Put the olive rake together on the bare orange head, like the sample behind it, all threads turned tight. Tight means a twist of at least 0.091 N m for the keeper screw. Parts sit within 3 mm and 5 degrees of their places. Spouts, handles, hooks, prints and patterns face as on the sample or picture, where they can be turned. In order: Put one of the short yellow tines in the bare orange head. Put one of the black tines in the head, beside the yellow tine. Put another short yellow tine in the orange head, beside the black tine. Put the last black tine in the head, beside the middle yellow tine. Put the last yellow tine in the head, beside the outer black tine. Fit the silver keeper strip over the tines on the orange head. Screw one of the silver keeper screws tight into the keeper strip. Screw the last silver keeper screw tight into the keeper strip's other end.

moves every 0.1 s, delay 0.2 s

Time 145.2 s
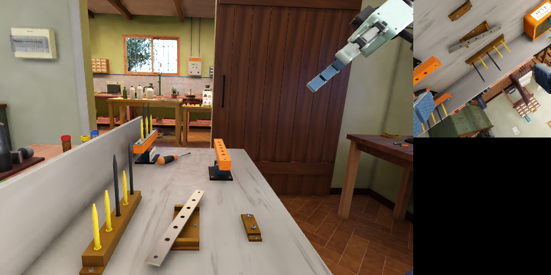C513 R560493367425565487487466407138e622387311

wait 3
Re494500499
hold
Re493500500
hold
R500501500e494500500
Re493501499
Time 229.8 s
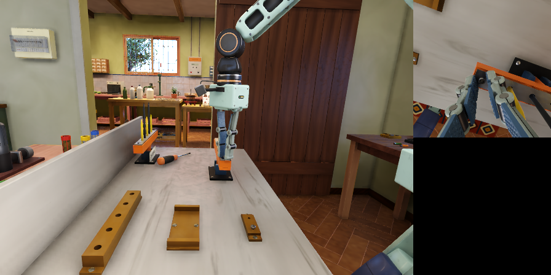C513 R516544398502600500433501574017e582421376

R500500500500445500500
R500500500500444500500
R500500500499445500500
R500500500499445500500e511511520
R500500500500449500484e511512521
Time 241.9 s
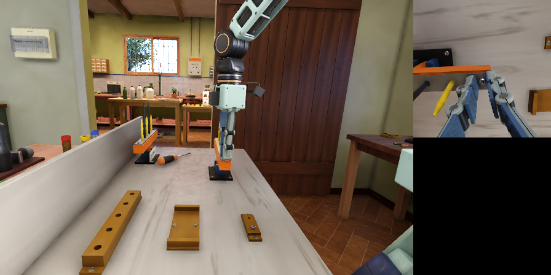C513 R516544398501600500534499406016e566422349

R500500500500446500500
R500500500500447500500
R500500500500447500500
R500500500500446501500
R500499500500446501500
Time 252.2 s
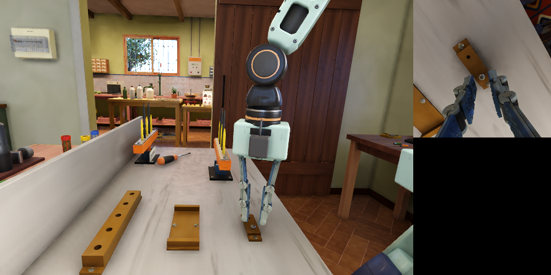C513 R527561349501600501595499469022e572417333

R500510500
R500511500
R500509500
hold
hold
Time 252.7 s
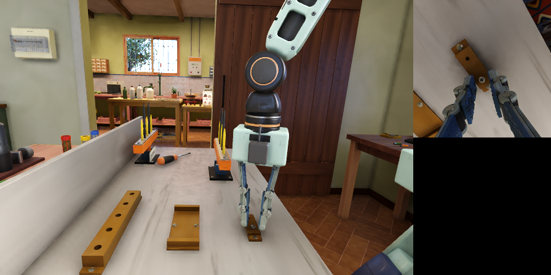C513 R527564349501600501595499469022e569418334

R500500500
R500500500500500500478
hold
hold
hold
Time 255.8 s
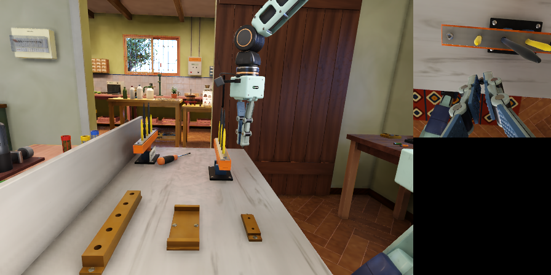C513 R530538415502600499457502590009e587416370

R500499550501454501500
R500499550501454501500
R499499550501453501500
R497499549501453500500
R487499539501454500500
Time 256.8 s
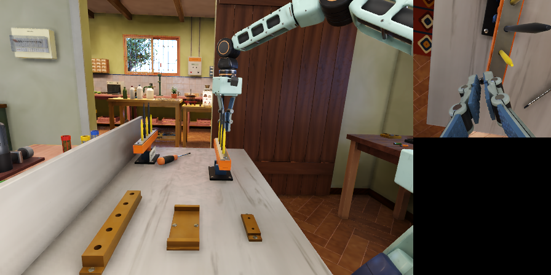C513 R519537458502600499413501450009e584443402

R495504501
hold
hold
R500500499
hold
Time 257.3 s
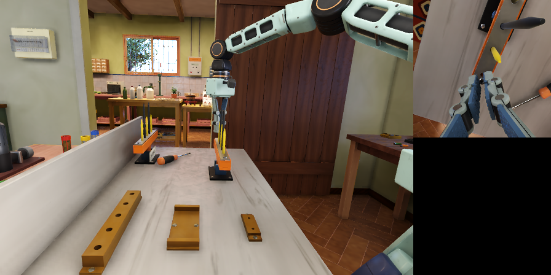C513 R515539458502600500422501438009e580449404

R500503500
R500506500
R499507500
R499506500
R500506500
R500505500
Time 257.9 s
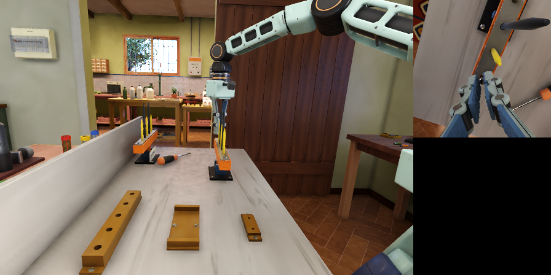C513 R514541458502600499421501438009e580449404

R500504500
R500504500
R500504500
R500503500
R500502500
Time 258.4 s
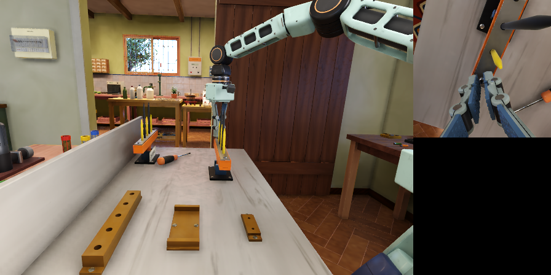C513 R514543458502600499421501438009e580450404

hold
hold
R500501500500523500500
R500501500500546500500
R500501500500555500500
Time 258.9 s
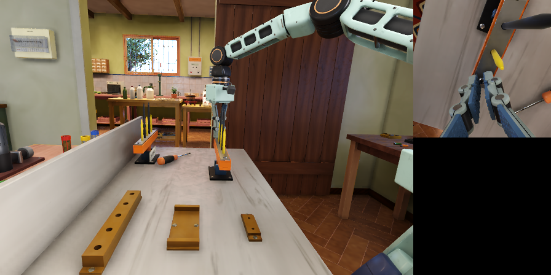C513 R514544458501600499419501441009e580451405

R500501500500556500500
R500501500500555500500
R500501500500555500500
R500501500500556500500
R500501500500556500500
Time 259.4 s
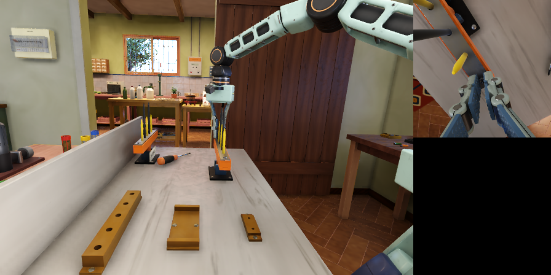C513 R515544458501600500408501538009e576449401

R500501500499556500500
R500501500499556500500
R500501500500555500500
R500501499500556500500
R500501500500556500500
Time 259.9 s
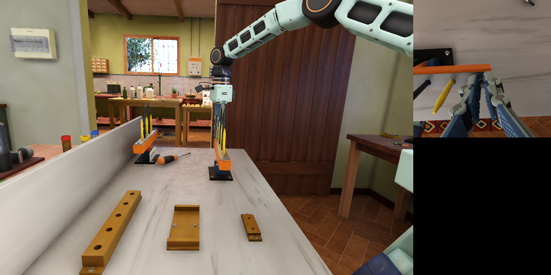C513 R515544458501600499487501599009e572448397

R500501500500555500500
R500501500500555500500
R500501500499555500500
R500501500499556500500
R500501499500556500500
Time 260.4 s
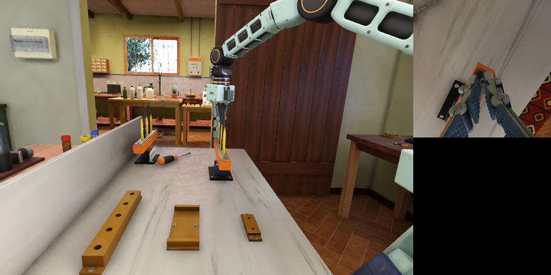C513 R515544458501600500579499561009e567447393

R500501499500556500500
R500501499500556500500
R500501500500555499500
R500501500499555500500
R500501500500555500500
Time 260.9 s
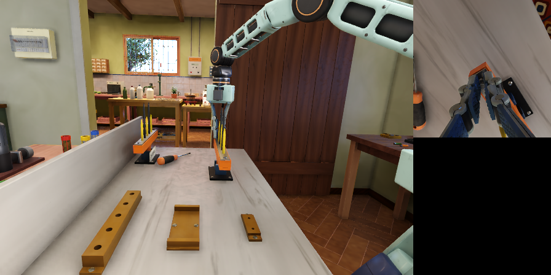C513 R515544458501600500593499462009e563448389

R500501500500556499500
R500501500500556499500
R500501500500556500500
R500501500500556500500
R500501500500555499500
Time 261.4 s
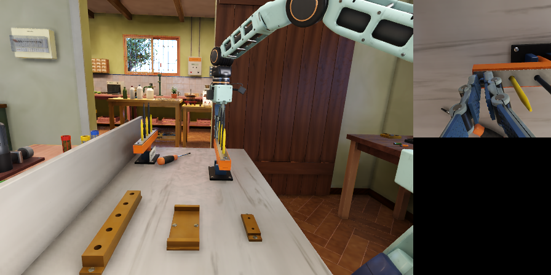C513 R515544458501600500514500401009e558451386

R500501500500556499500
R500501500500551500500
R500501500500533500500
hold
R500501500500502500500
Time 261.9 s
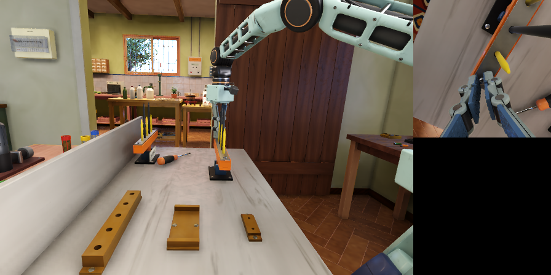C513 R515544458501600500426501433009e554453383

hold
hold
R500501500499498500510
R500501500499494500508
R500500500500476500500
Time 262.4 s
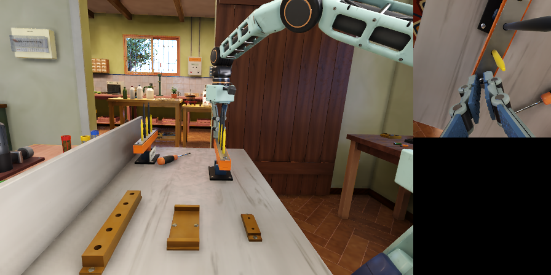C513 R515544458501600500423501436009e554453383

R500500500501456500500
R501499500501447500500
R501499500500446500500
R500500500500445500500
R500500501500444500500
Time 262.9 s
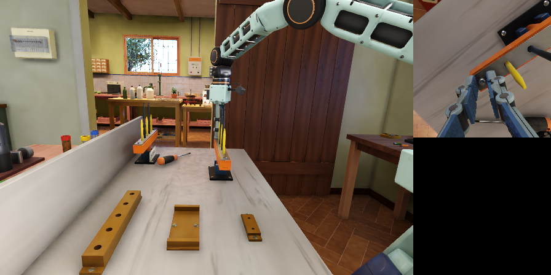C513 R515544458501600500478500403017e556452384

R499499500500444500500
R500499500500446500500
R500500500500445500500
R500501500500445500500
R500500500500445500500
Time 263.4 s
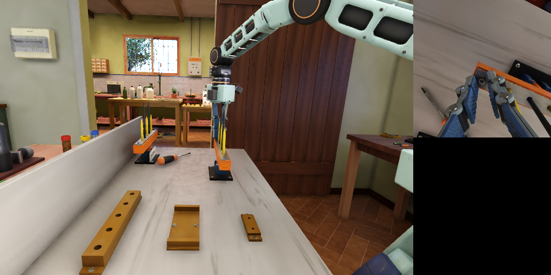C513 R515544458502600500573499431017e560449387

R500500500500445500500
R500500500499446500500
R500500500499446500500
R500500500500445500500
R500500500500445501500
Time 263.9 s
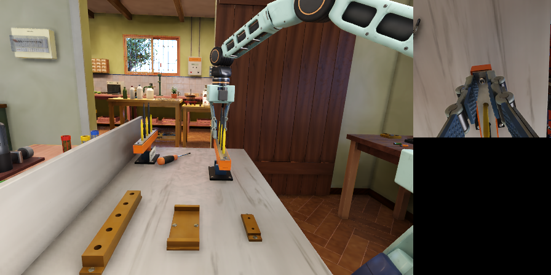C513 R515544458501600499597499526017e565448391

R500500500500445500500
R500500500500446500500
R500500499500445500500
R501500500500446500500
R500500500500446500500
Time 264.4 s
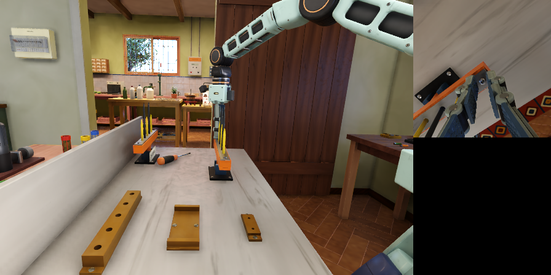C513 R515544458501600499527500596017e569448395

R500500500500445500500
R500500500500445500500
R500500500500445500500
R500501500500446500500
R500500500500445500500
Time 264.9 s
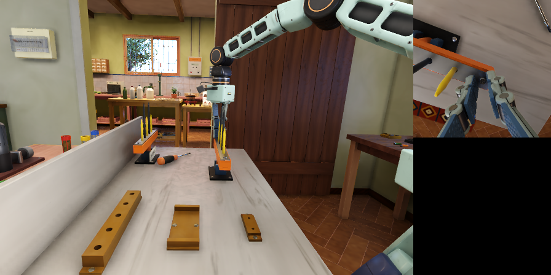C513 R515544458502600499432502573017e574448399

R500500500500445500500
R500500500500445500500
R500500500500446500500
R500500500500450500484
R500500500500469500500
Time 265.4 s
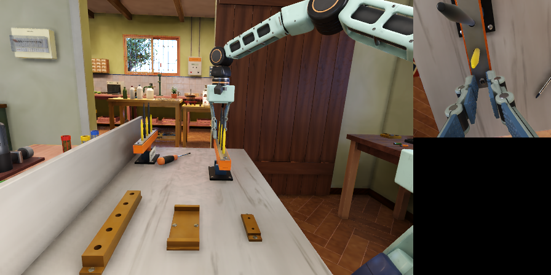C513 R515544458502600500402502478017e577449402

R500500500500495500500
R500500500500523500500
R500500500500544500500
R500500500500554500500
R500500500500556500500
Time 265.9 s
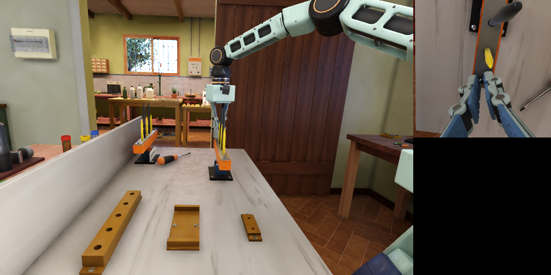C513 R514544458502600500406502466009e579450403

R500500500500556500500
R500500500500555500500
R501500500500556500500
R501500500500556500500
R501500500500555500500
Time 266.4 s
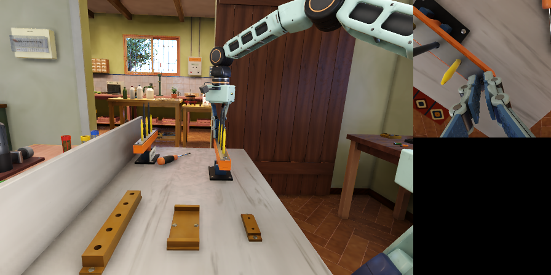C513 R514544458501600499423501564009e575448400

R501500500500555500500
R501500500500556500500
R501500500500555500500
R501500500499556499500
R501500500499555499500
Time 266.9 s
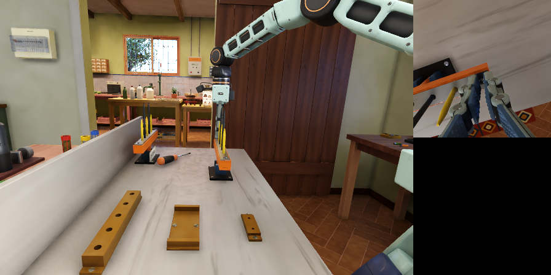C513 R514544458501600500517500599009e570447396

R501500499500555500500
R501500499500555500500
R501500499500556499500
R501500499500556499500
R501501499499555500500
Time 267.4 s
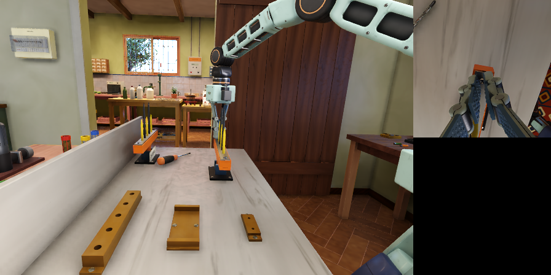C513 R515544458501600500593499536009e566448392

R500501499499556500500
R500501499500556499500
R500500499500556499500
R500501499500555500500
R500501500500555500500
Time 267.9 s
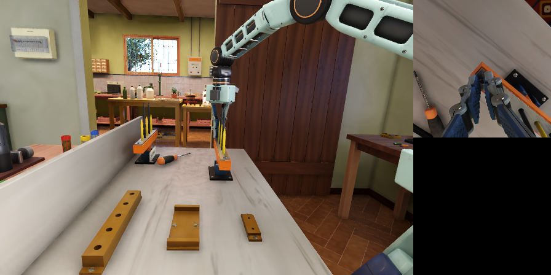C513 R515544458501600500577499437009e561449388

R500501500499556500500
R500501500499555500500
R500501500500555499500
R500501500500556499500
R500501500500556499500
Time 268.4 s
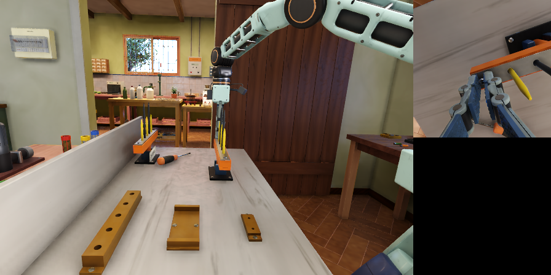C513 R515544458501600500485500401009e557451385

R500501500500552499500
R500501500500532500500
R500501500500511500500
hold
hold
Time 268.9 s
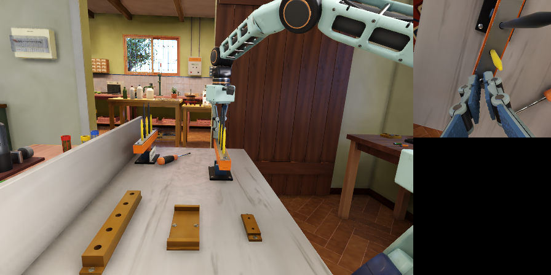C513 R515544458501600500418501443009e554454382

R500500500500499500510
R500500500500494500508
R500500500500475500500
R500500501500456500500
R500499501500447500500
R500499500500445500500
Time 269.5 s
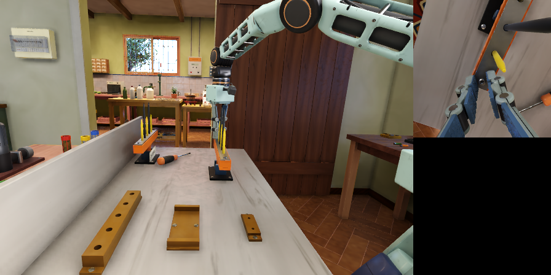C513 R515544458501600500429501430017e554453383

R500500500500445500500
R500500500500445500500
R500500500500444501500
R500500500500444501500
R501500500500444500500
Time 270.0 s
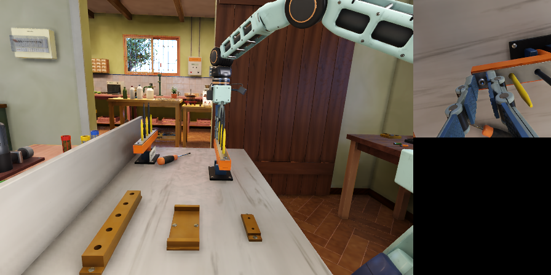C513 R515544458502600500521499402017e558451386

R500500500500445500500
R499500500500444500500
R500500500500445500500
R500500500500444500500
R501499500500444500500
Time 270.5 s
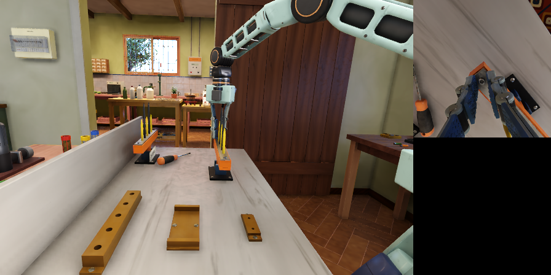C513 R515544458501600500595499470017e563449389

R500500500500445500500
R500500500500444500500
R500500500500445500500
R500500500500445500500
R500500500500444500500
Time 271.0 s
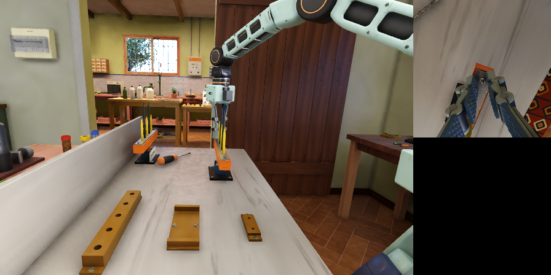C513 R515544458501600500574499568017e567448393

R500500500500445500500
R500500500500445500500
R500501500500444500500
R500501500500445500500
R500500500500444500500
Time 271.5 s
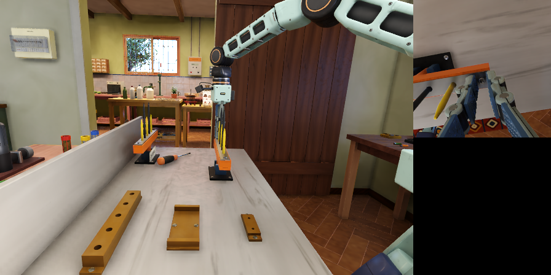C513 R515544458501600500479501598017e572448397

R500500500500444500500
R500500500500445500500
R500500500500444500500
R500499500500444500500
R500500500500444500500
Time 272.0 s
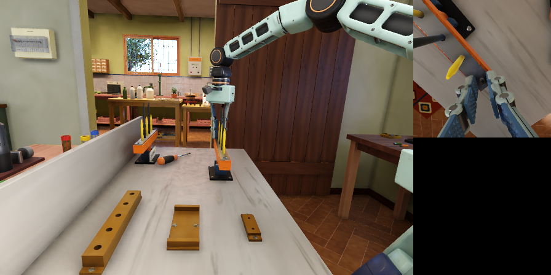C513 R515544458502600499405502532017e576449401

R500500500500449500484
R500501500500469500500
R500500500500494500500
R500500500500523500500
R500500500500545500500
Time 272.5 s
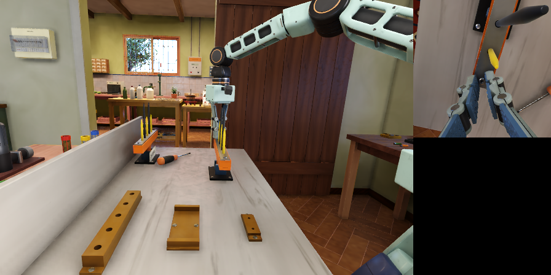C513 R514544458502600500416501445010e579450404

R500500500500555500500
R500500500500556500500
R500500500500556500500
R500500500500556500500
R500500500500555500500
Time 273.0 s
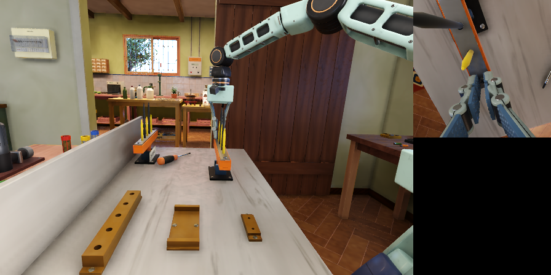C513 R514544458501600499402501518009e576449401

R500500500500556500500
R500500500500556499500
R500500500500555499500
R500500500500556500500
R501500500500555500500
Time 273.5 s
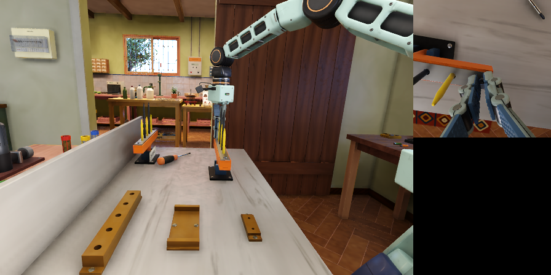C513 R515544458501600499465501594009e572448397

R501500500500556500500
R500500500500556500500
R500500500499556500500
R500500500499556500500
R500500500500556500500
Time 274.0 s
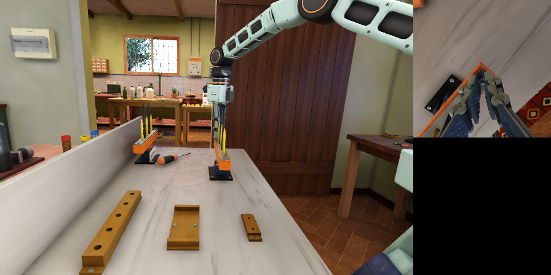C513 R515544458501600500564500577009e567448393

R500500500500555499500
R500500500500555499500
R500500500500556500500
R500500500500556500500
R500500500500555499500
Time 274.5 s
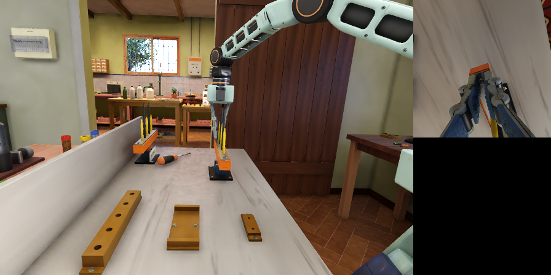C513 R515544458501600499599499484009e563449390

R500500500500555499500
R500500500500555499500
R500500500500555500500
R500501500500555500500
R500501500500556499500
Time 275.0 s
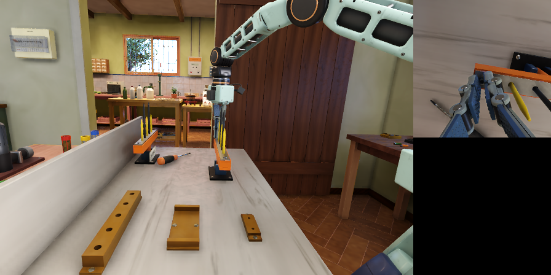C513 R515544458501600499535499406009e559451386

R500500500500556499500
R500501500500555499500
R500501500500552500500
R500500500500533500500
hold
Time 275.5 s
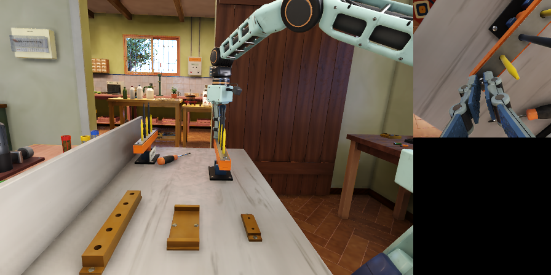C513 R515544458501600500437500422009e555453383

hold
hold
R500500500500499500510
R500500500500494500508
R500500500500475500500
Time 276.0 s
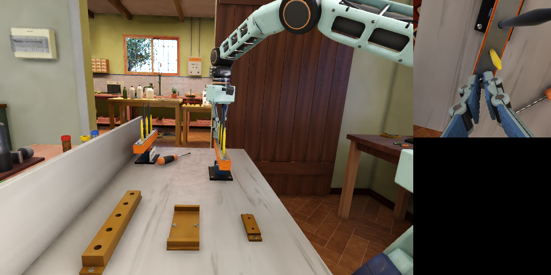C513 R515544458501600500418501443009e554454383

R500500500500456500500
R500500500500447500500
R500499500500444500500
R500499500500445500500
R500500500500444501500
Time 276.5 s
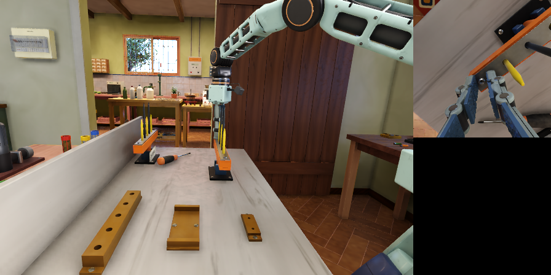C513 R515544458502600499470500405017e556453384

R500500500500445501500
R501500501500445500500
R501500500500444500500
R500500500500445500500
R500500500500445500500
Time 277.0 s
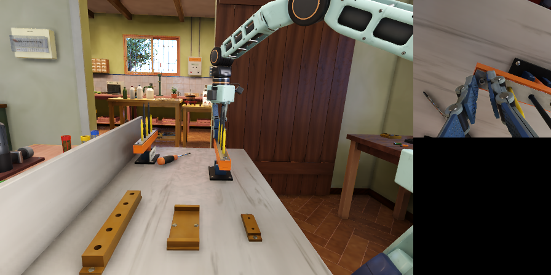C513 R515544458502600500568499427017e560450387

R500500500500445500500
R500500500500445501500
R500500500500445501500
R500500500500445500500
R500500500500445500500
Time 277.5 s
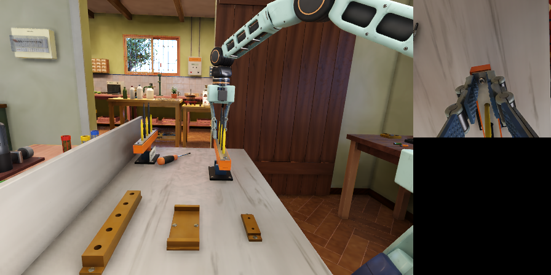C513 R515544458501600500598499521017e565448391

R500500500500444500500
R500500500500445500500
R500500500500445500500
R500500500500444500500
R500500500500445500500
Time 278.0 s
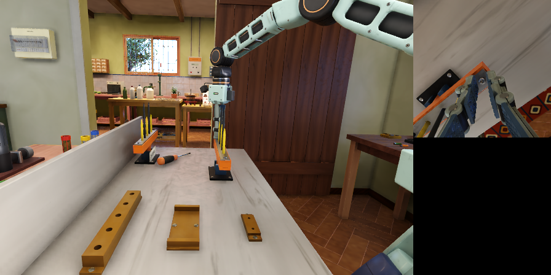C513 R515544458501600499531500595017e569448395

R500500500500444500500
R500500500500444500500
R500500500500445500500
R500500500500444500500
R500500500500444500500
